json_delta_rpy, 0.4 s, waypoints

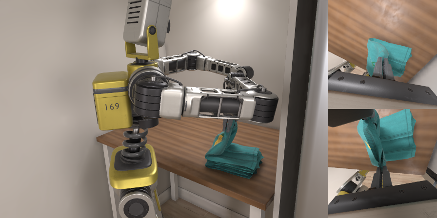R 364 79 994, -12 13 -98, 80 -58 -17, 4. L 440 183 994, -15 8 -99, 80 -58 -17, 5. Base. Camera 11 -893 1424, 10 95 -31, 99 -12 -6

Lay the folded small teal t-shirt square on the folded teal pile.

{"right": {"position": {"x": 43.0, "y": -31.2, "z": -59.1}, "rotation": {"roll": -0.8, "pitch": -0.9, "yaw": 0.0}, "grip": 0.00}, "left": {"position": {"x": 46.0, "y": -31.9, "z": -60.8}, "rotation": {"roll": -0.6, "pitch": -1.3, "yaw": -0.1}, "grip": 0.00}}
